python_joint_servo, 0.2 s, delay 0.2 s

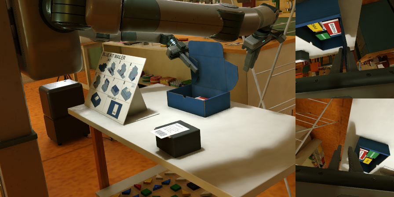R joints 77 22 -74 48 98 -68 -78, 843 -139 191, 18 49 -85, -97 -6 -24, 22. L joints 69 31 -79 56 128 -60 -85, 773 116 162, 9 -80 -59, 100 5 8, 10. Torso joints 774. Base. Camera -246 -1100 516, 49 82 -29, 84 -54 -10
right.servo_j([1.339, 0.392, -1.286, 0.837, 1.702, -1.189, -1.363])
right.gripper.move(0.022)
left.servo_j([1.212, 0.542, -1.371, 0.982, 2.242, -1.041, -1.480])
left.gripper.move(0.010)
torso.move(0.774)
base.move(0.000, 0.000, 0.000)

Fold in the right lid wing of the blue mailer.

right.servo_j([1.313, 0.358, -1.252, 0.812, 1.709, -1.141, -1.396])
left.servo_j([1.210, 0.547, -1.372, 0.993, 2.240, -1.029, -1.470])
left.gripper.move(0.006)
